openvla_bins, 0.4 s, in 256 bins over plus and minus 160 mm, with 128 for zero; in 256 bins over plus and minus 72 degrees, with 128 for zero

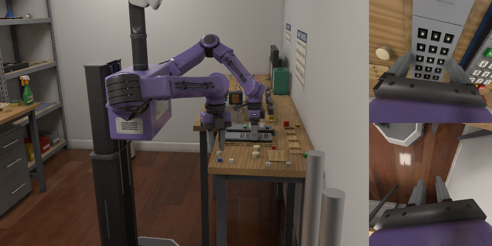R 108 81 1277, 4 96 29, 98 -9 17, 28. L 321 52 1722, 5 96 29, 17 -29 94, 87. Base. Camera 589, -3 -96 -29

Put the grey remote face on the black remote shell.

128 128 128 128 128 128 76 128 114 124 128 128 128 255 128 128 128
